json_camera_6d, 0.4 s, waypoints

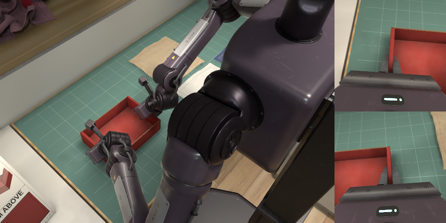R -106 -8 1201, -49 15 86, 66 -58 48, 10. L -241 132 1097, -46 19 87, 67 -57 48, 9. Base. Camera 979, 3 -61 -79
{"right": {"position": [-0.106, -0.008, 1.201], "rotation": [-0.568, -0.803, -0.180, 0.664, -0.577, 0.475], "gripper": 0.010}, "left": {"position": [-0.241, 0.132, 1.097], "rotation": [-0.583, -0.801, -0.138, 0.667, -0.569, 0.482], "gripper": 0.009}, "base": [0.000, 0.000, 0.000]}

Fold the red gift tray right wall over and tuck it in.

{"right": {"position": [-0.106, -0.002, 1.209], "rotation": [-0.571, -0.800, -0.183, 0.665, -0.582, 0.469], "gripper": 0.008}, "left": {"position": [-0.242, 0.131, 1.097], "rotation": [-0.575, -0.805, -0.145, 0.667, -0.564, 0.486], "gripper": 0.002}, "base": [0.000, 0.000, 0.000]}
